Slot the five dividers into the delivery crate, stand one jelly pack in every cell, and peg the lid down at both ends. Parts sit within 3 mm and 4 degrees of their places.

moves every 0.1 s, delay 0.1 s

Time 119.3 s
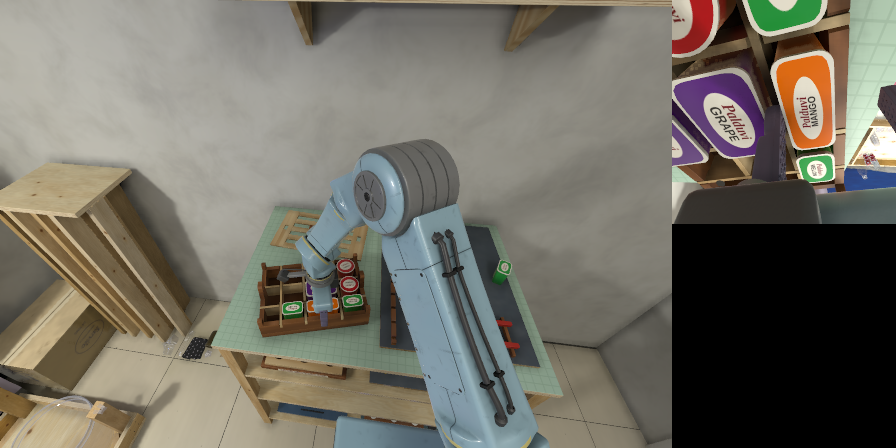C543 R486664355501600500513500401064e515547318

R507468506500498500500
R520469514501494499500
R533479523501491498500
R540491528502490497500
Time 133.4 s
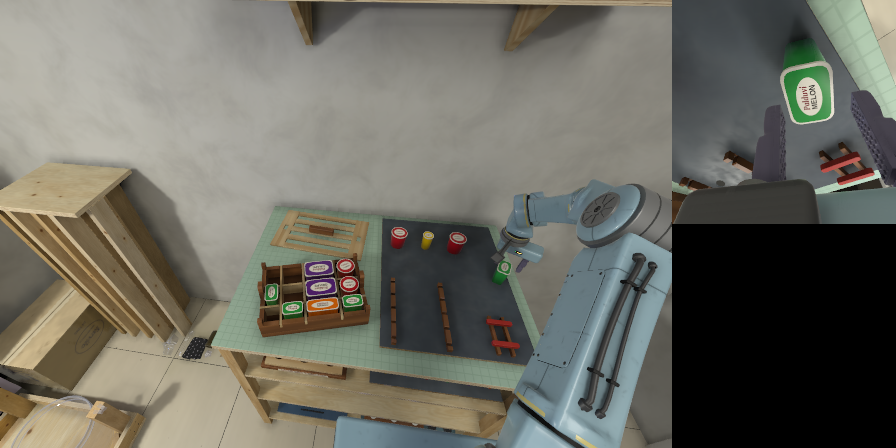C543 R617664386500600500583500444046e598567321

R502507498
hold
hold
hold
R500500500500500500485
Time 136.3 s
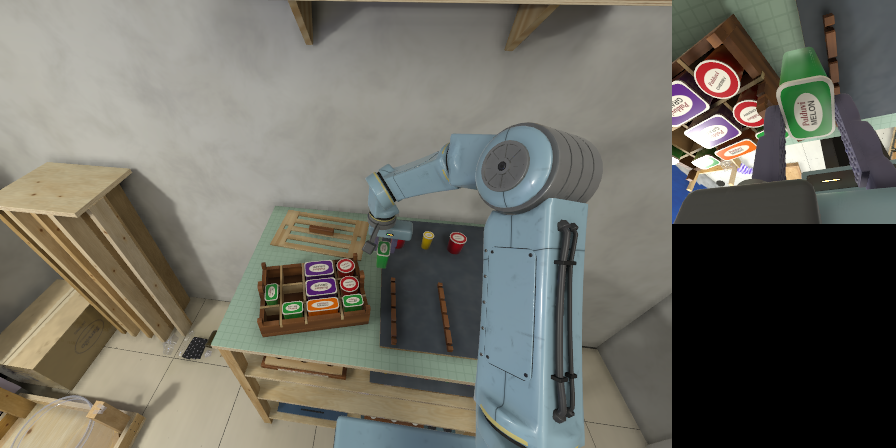C543 R521641380500600500598500481034e553544321

R448490497500494500500
R447490496500494500500
R448490497500493500500
R448490497500493500500
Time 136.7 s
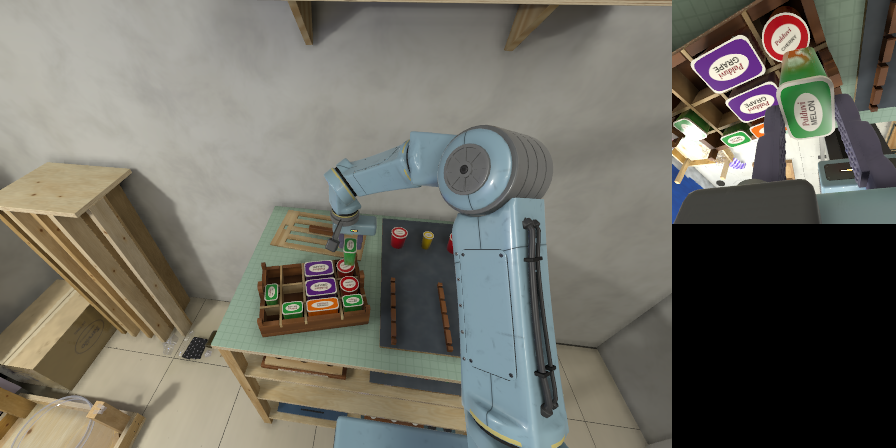C543 R498637378500600500600500491034e542545322

R448490497500494500500
R448490497500494500500
R448490497500493501500
R448492496500493501500e471514505
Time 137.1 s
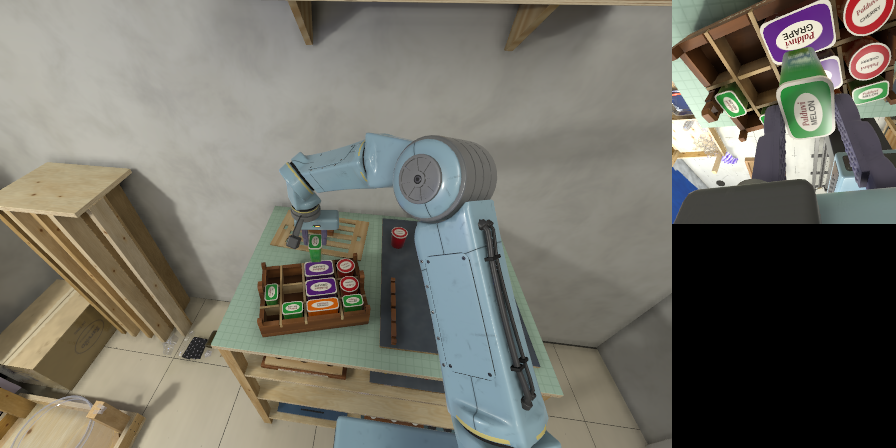C543 R476633377500600499600500501034e529549324

R447496496501494500500e468518506
R449505497500494500500e465522506
R453517497500494500500e466525507
R465527498500496500500
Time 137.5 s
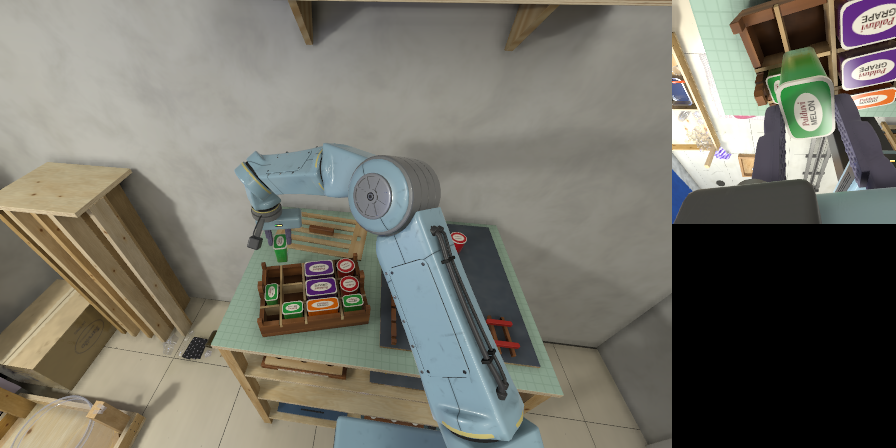C543 R453633376500600499599500510034e515556326

R481533499
R494529500501499501500
R499520499
R501509500500500500500
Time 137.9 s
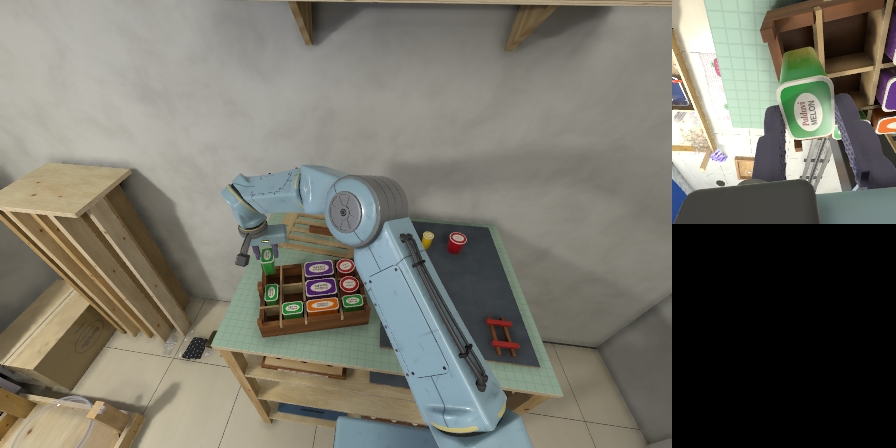C543 R445646375500600500599500514034e506566329

R501503500
hold
hold
hold
R500510499500501500500
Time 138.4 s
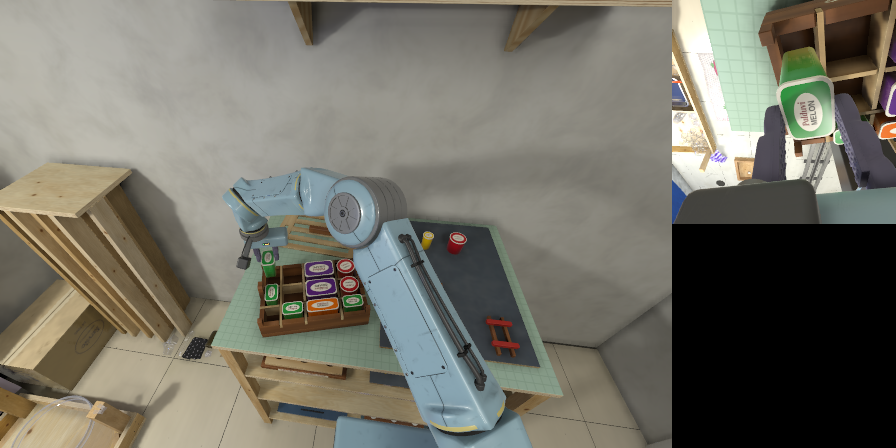C543 R446647375500600500599500513034e506567330

R501520498
R500526499501501500500
R500525500
R500523500
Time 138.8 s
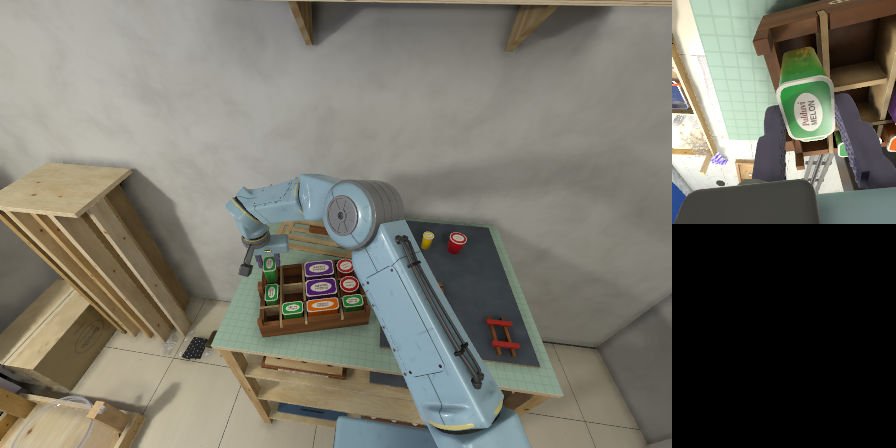C543 R446654375500600500599500512034e505569331

R501519500
R500514500
R500511500
R500506500
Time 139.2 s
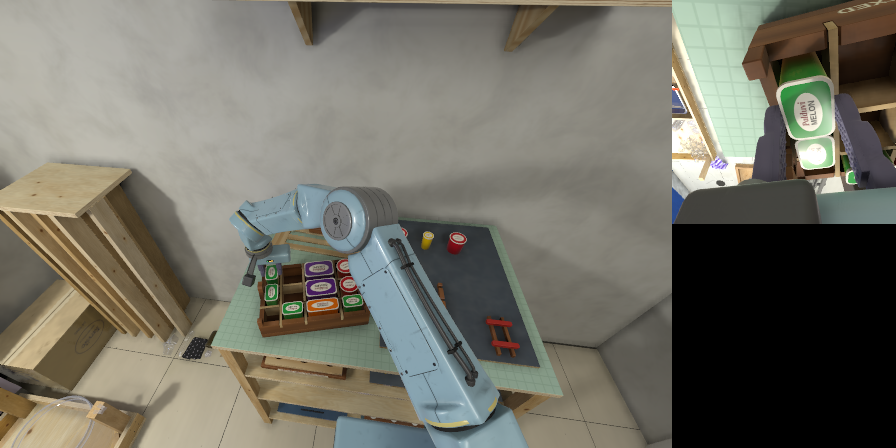C543 R446663375500600501599500512034e504574333

hold
hold
hold
R500501500500500500530
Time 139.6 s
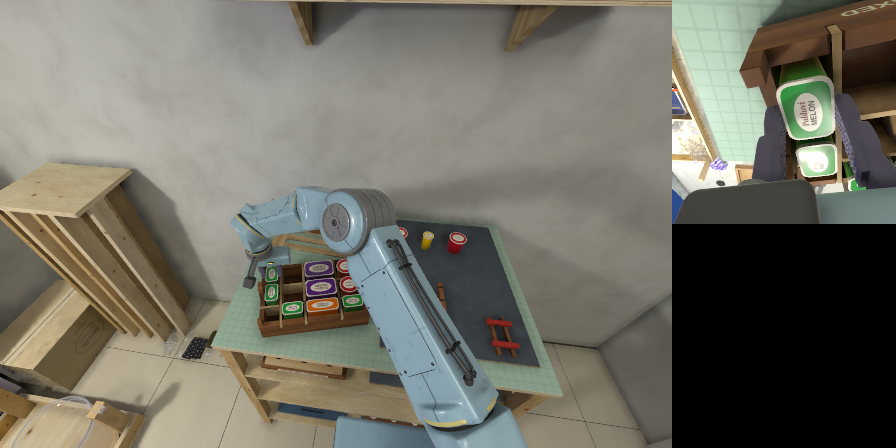C543 R446664375500600501599500512034e504574333

hold
hold
hold
hold
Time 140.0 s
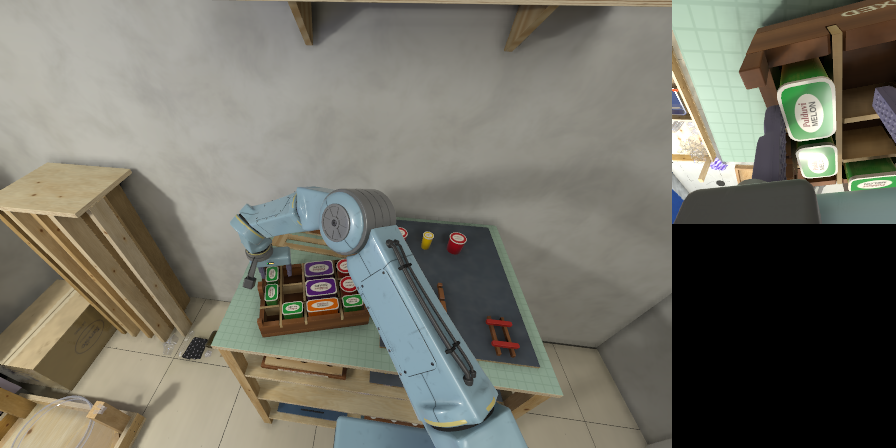C543 R446665375500600501599500512064e504574333

hold
R500499500
R499497500
R500490500
R503479502
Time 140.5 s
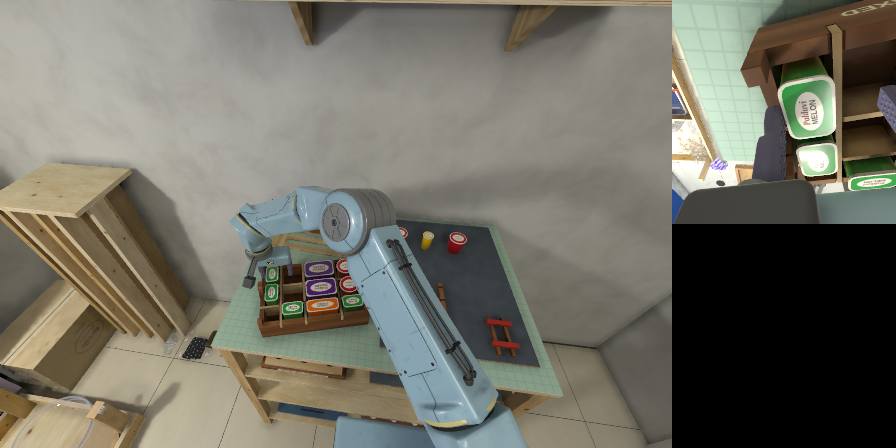C543 R446664375500600501599500512064e504574333

R516477506
R534486513e527488505
R547496519
R551500520
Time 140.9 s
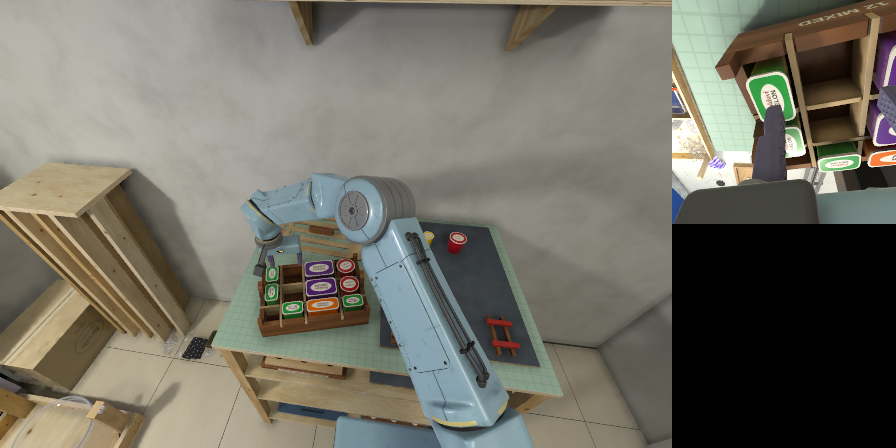C543 R456656379500600501599500512064e510568333

R550499519
R550500519
R550500520
R550499520
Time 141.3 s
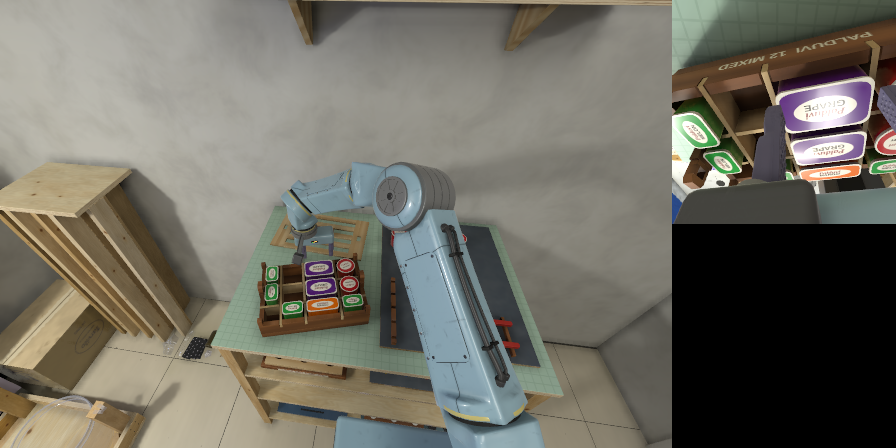C543 R478656387500600501599500512064e524565336

R550499520
R551500520e533502506
R550500519
R550500519
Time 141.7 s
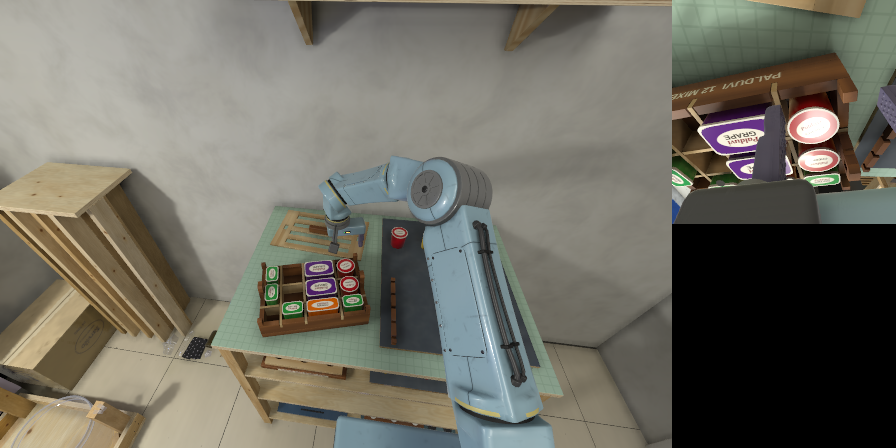C543 R499656396500600501599500512064e538565338

R550500520500499500500
R550500520
R550500520
R549500519
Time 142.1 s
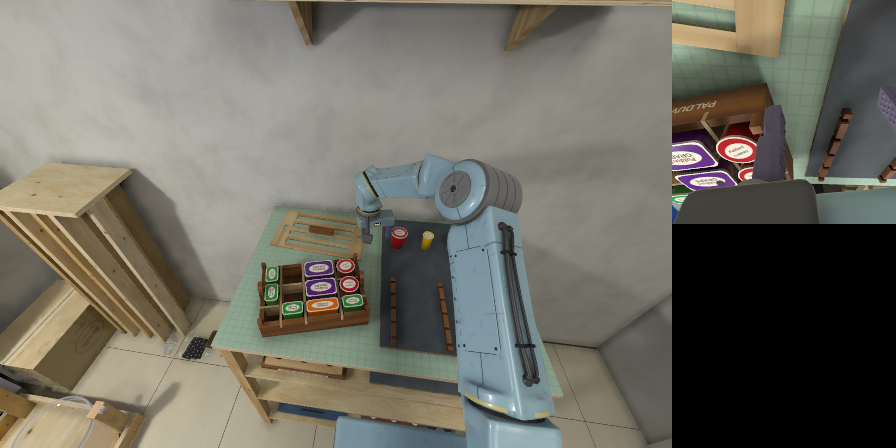C543 R521656404500600500599500513064e550567339

R547500518
R540500516
R530500512
R519500507
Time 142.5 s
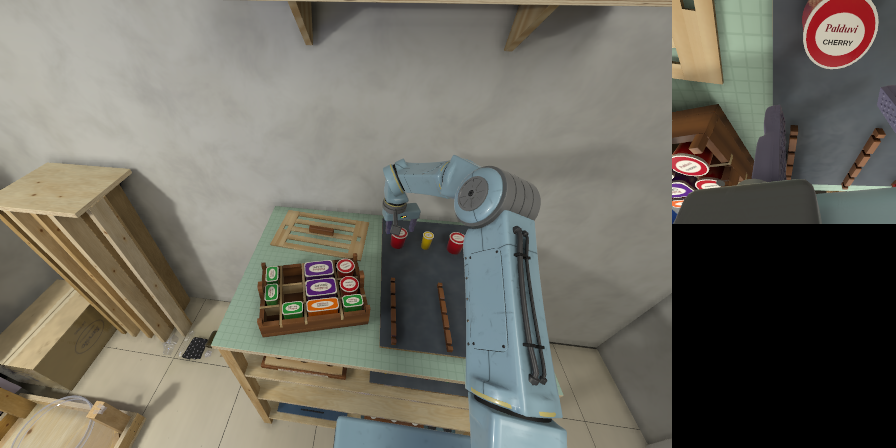C543 R540656411500600500599500513064e560571340

R509500503
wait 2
R500500500
hold
R499503505
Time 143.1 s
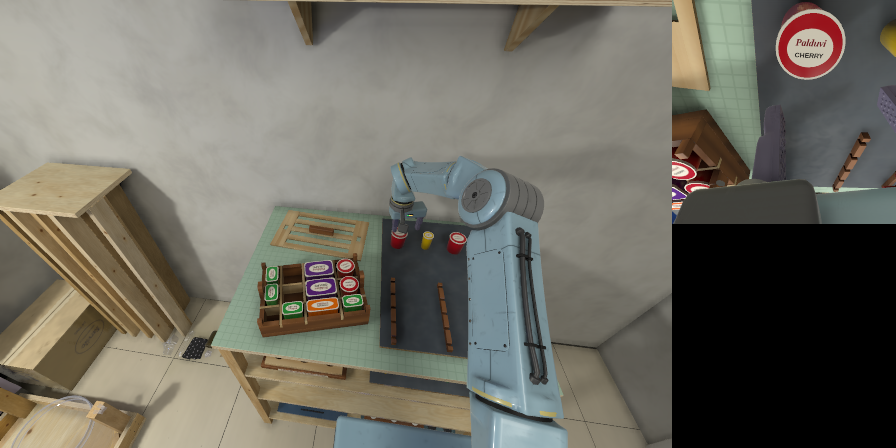C543 R543656413500600500599500513064e562572341

R496510512
R495517516500501499500
R497520513e496525512
R500519508e500520508
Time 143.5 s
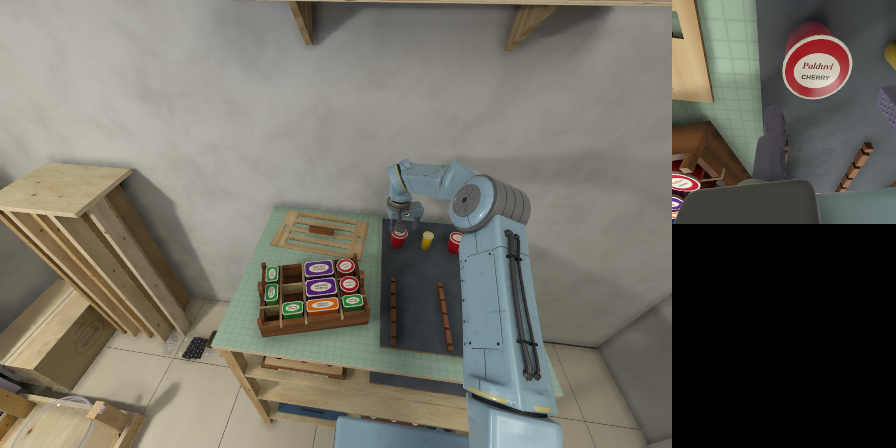C543 R542660417500600500599500512064e559578344

R502516504
R501510501
R501504500
hold
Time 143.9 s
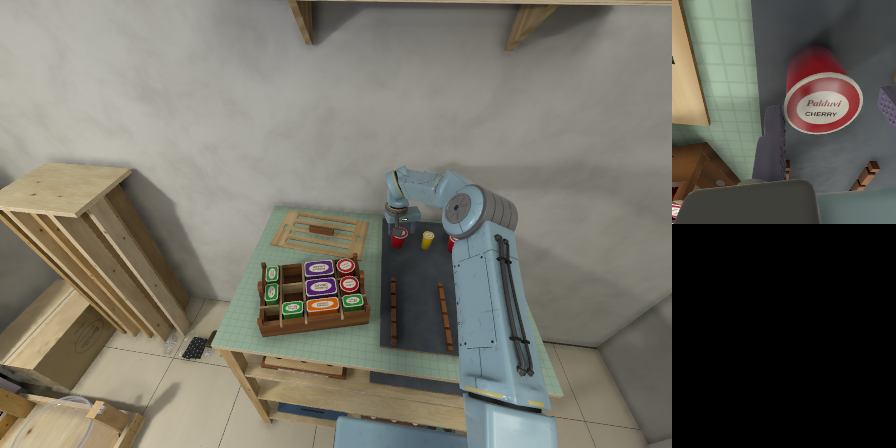C543 R542666419501600500599499512064e560584346

hold
R500500500500500500485
hold
hold
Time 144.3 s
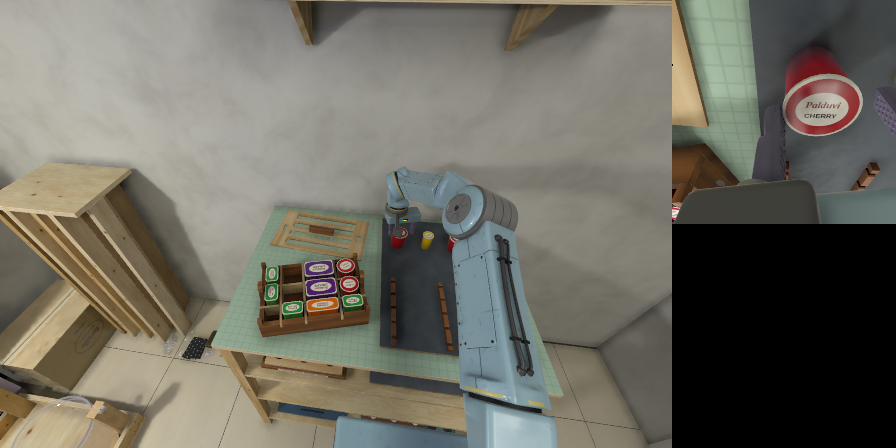C543 R543666419501600500599499512057e560584346

hold
R500498500
R500486500500500500497
R498471500
R491461496500503500500
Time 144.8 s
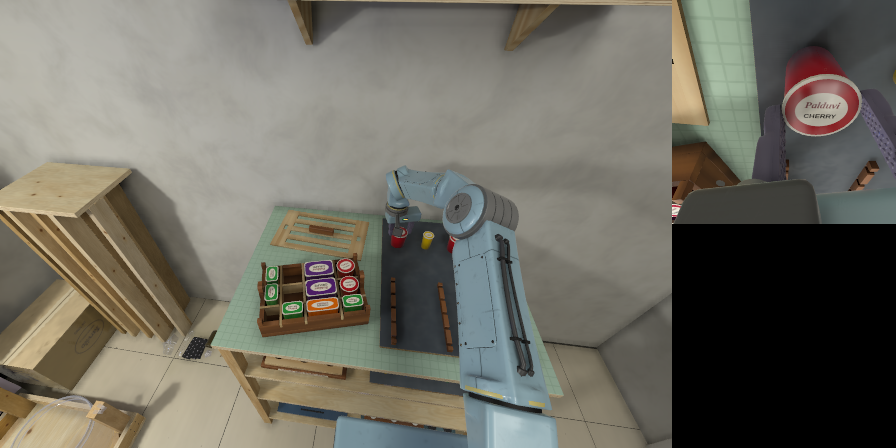C543 R543664419501600500599499512052e560583345

R480459491500505500500
R467468486500508500500
R458479482500511500500
R452489479499513500500
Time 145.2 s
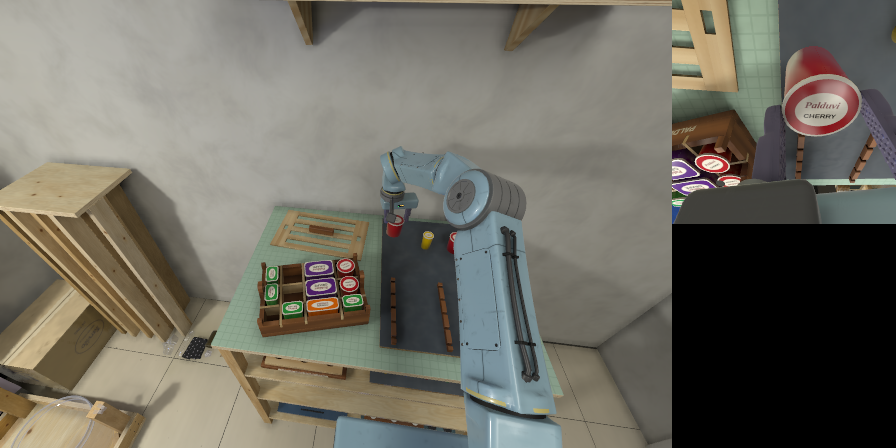C543 R534648416501600501600499504052e555572341

R451492478499513500500
R451494478500513500500e478487493
R452494478500512500500e478488493
R452494478500512500500
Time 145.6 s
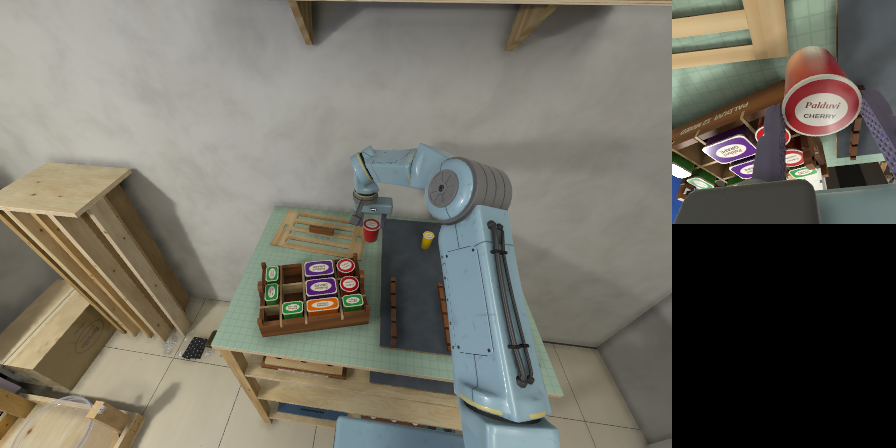C543 R514645406501600500599499485052e545564338

R451495478500513500500
R451495478499513500500
R451495478499513501500
R451494478500513501500
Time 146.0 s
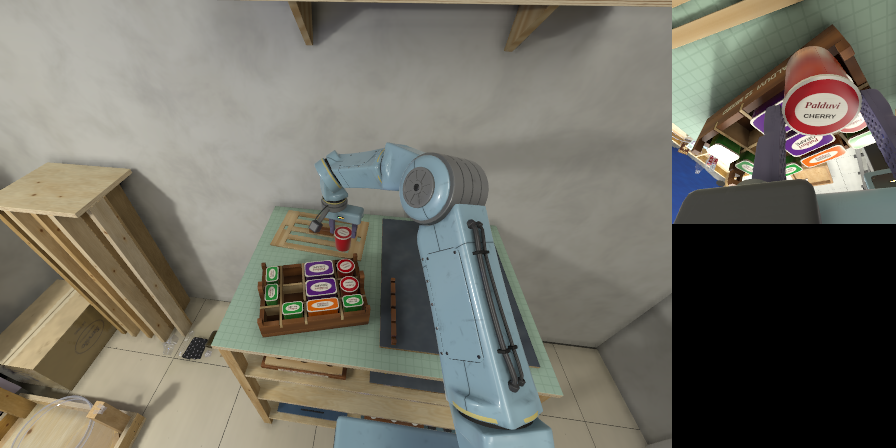C543 R492643397501600500594499466052e532560334

R451494478500512500500
R451495478500512500500
R452498479500512500500
R462506482500510500500e476507496
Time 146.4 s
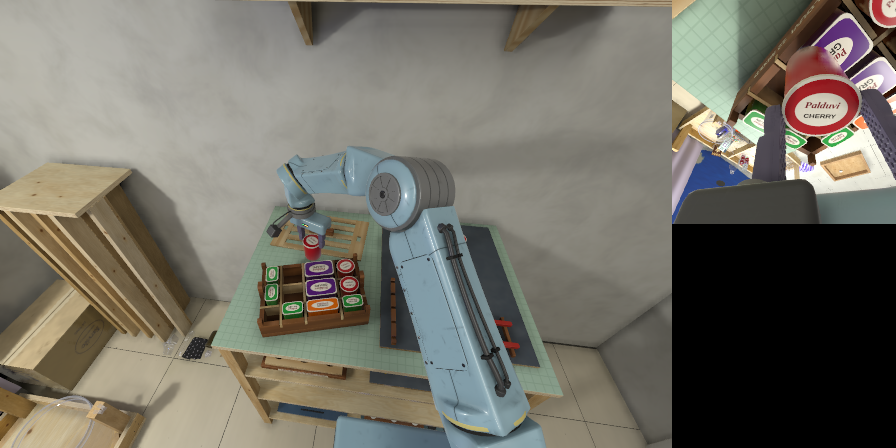C543 R471641387500600500586500449052e519559330

R474515488500507500500e484511501
R487516495500504500500
R495511498
R500506499
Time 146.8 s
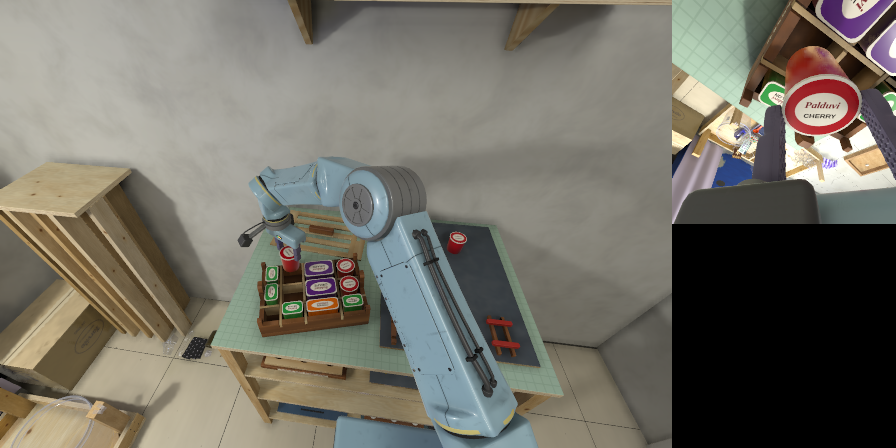C543 R459645382500600500579500439052e511562329

hold
hold
hold
R500509500
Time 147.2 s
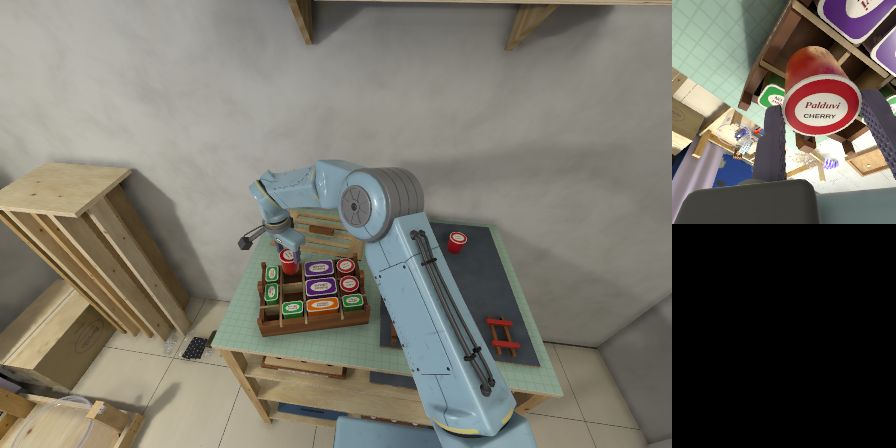C543 R459646382500600500579500439052e511563330

R500520500
R499526499500501499500
R500526499
R500523499500500500500
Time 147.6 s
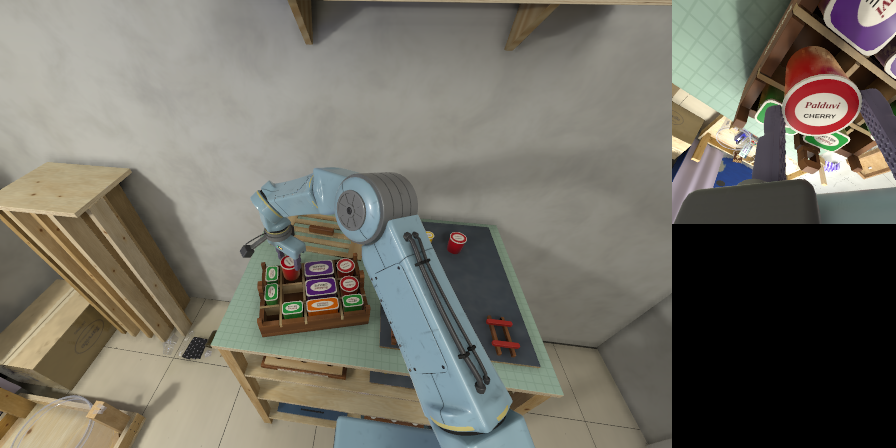C543 R458655382501600500579500438052e510566331

R501519501
R501514500
R500511500
R500506500
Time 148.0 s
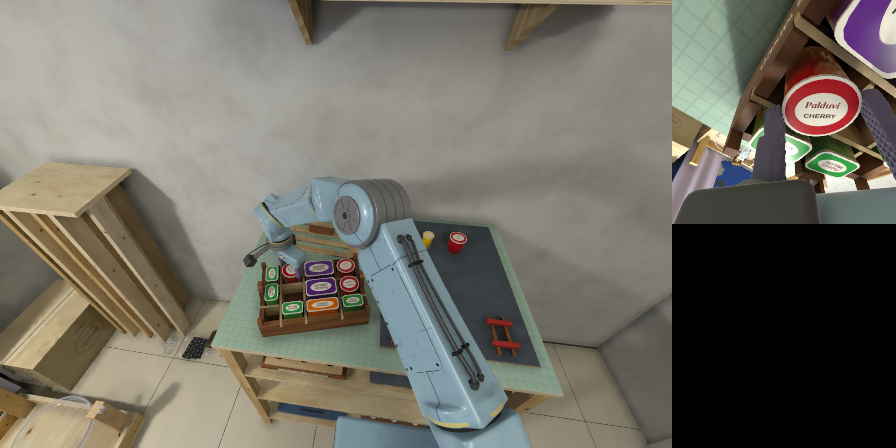C543 R459663382500600500579500439052e509570333

hold
hold
R500501500500500500512
hold
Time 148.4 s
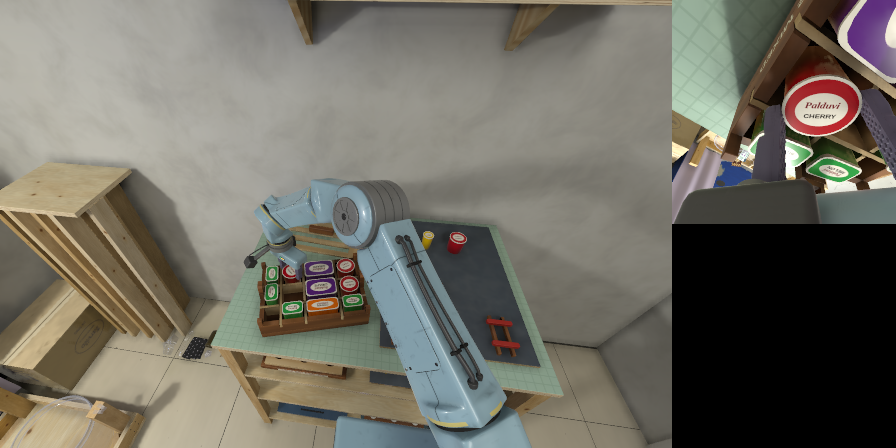C543 R458664382500600500579500439052e508571334

R500500500
hold
R500499500
R499498500
R501490501
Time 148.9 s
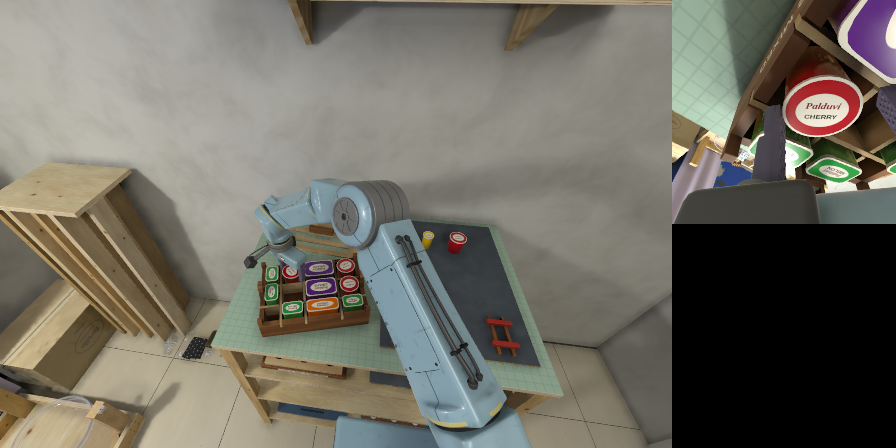C543 R458664382500600500579500439064e508571334

R504478502
R518477505
R537487509
R551496512e535488506
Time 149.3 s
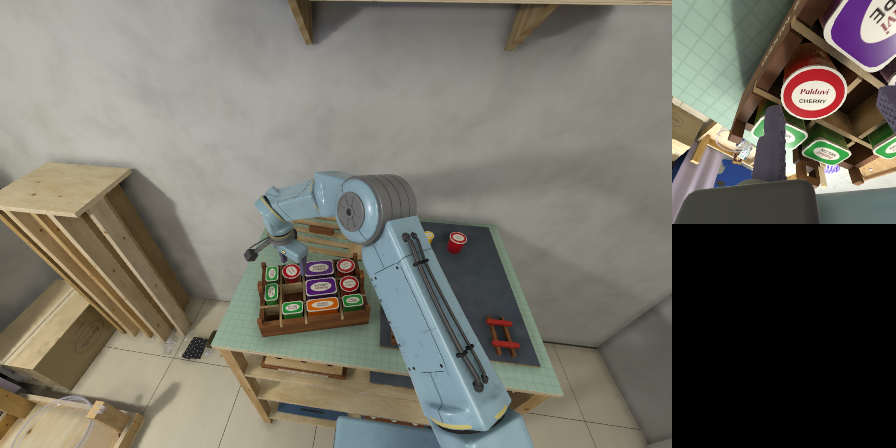C543 R462657383500600500579500439064e511566332

R553499513
R553500513
R553500513
R554499513
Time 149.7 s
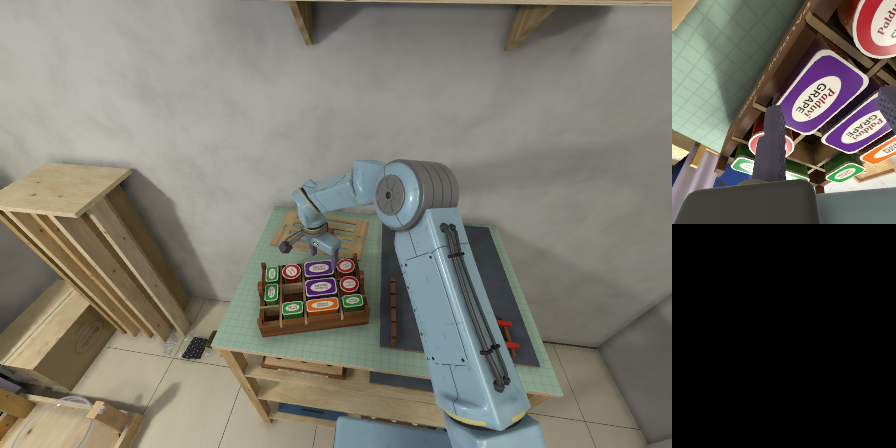C543 R484656388500600500579500439064e526562334

R555499513
R553499513
R554500513e534501502
R554500514
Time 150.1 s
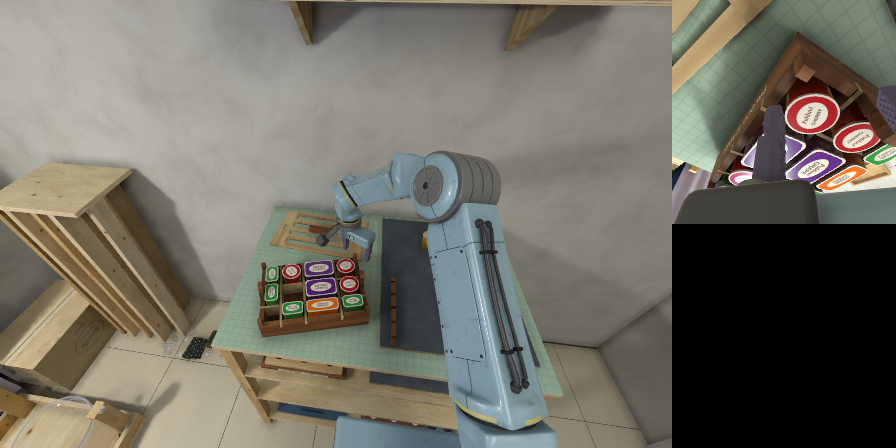C543 R510655394500600500579500439064e544560335

R554500514
R553500513
R553500512
R553500513
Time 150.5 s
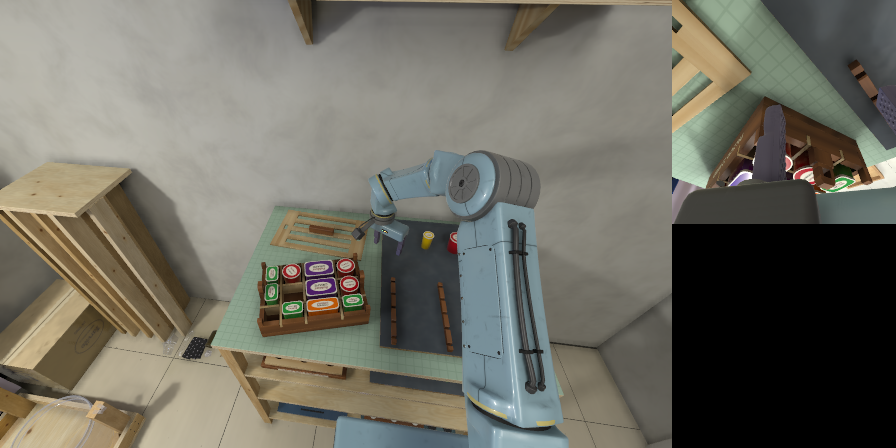C543 R531655399500600500579500439064e553561335

R553500513
R554500513
R554500513e530513501
R554500513
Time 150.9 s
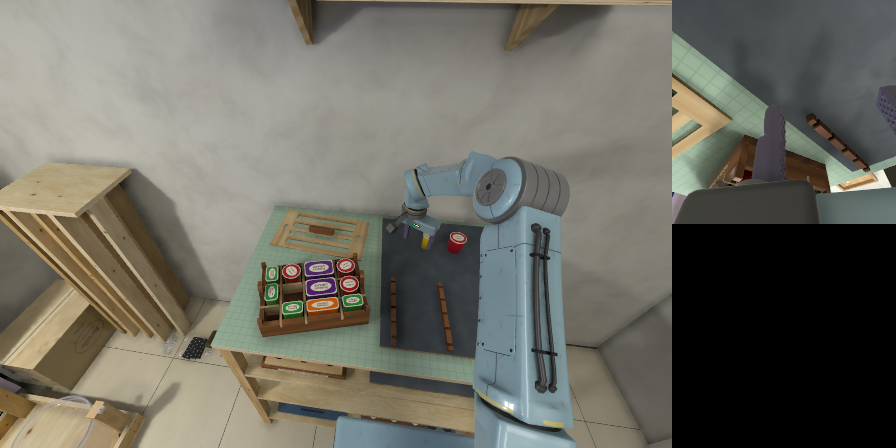C543 R554655405500600500579500439064e565564335

R554500513
R549500512
R543500511
R532501508
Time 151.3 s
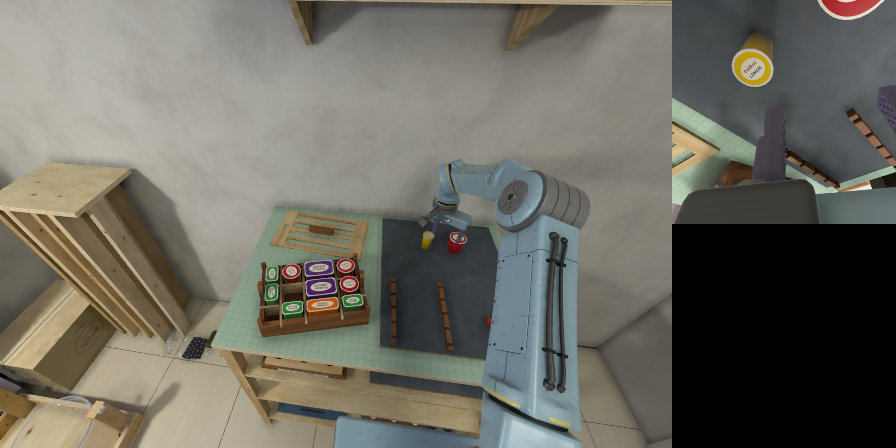C543 R577655410500600500579500439064e576571336

R520500505500500500500
R510500502
R504500501
hold
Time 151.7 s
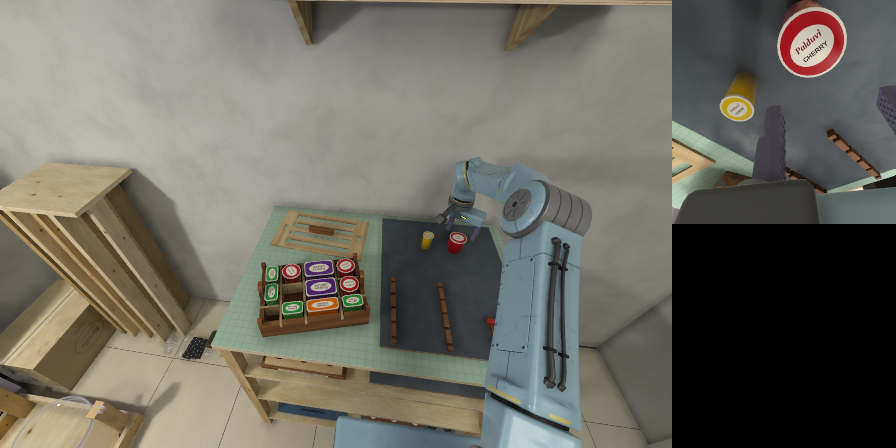C543 R587655412500600500579500439064e580576337

hold
hold
R503507507
R507515513
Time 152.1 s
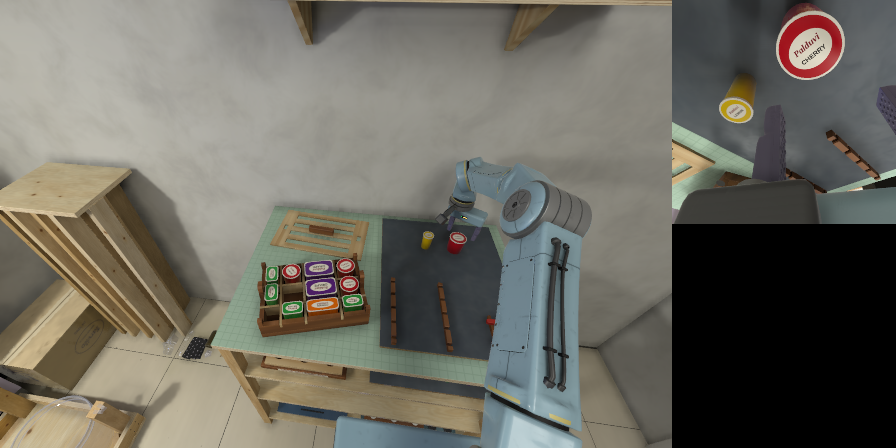C543 R587655413500600500579500439064e580576337

R507521513
R505520508
R504517503501501500500
R503513500
